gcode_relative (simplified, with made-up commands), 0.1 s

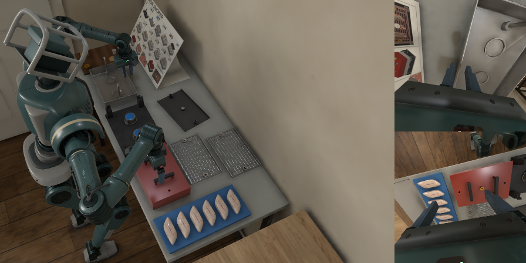R 270 -375 1030, 0 0 -100, 0 100 0, 110. L 419 319 866, 0 1 -100, -100 3 0, 24. Base. Camera -24 -1195 2319, 31 55 -78, 89 -46 3

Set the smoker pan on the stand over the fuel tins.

T2 G91 G1 X0.5 Y-0.5 Z-10.0
